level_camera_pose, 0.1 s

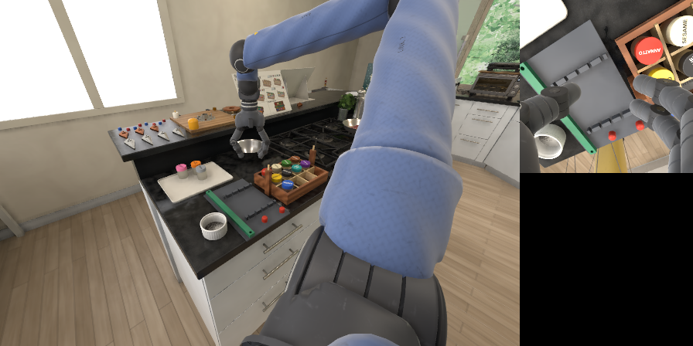R -38 362 751, 0 100 -1, 99 0 12, 57, tips 0 -40 176, 15 39 178, -15 39 178. Base. Head -59 31. Camera 543, 0 52 85, 100 0 0
R491591438500600499599500512057t500500500i500500500m500500500 B500500500 E500500

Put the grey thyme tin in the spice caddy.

R480594442499600500600501510057
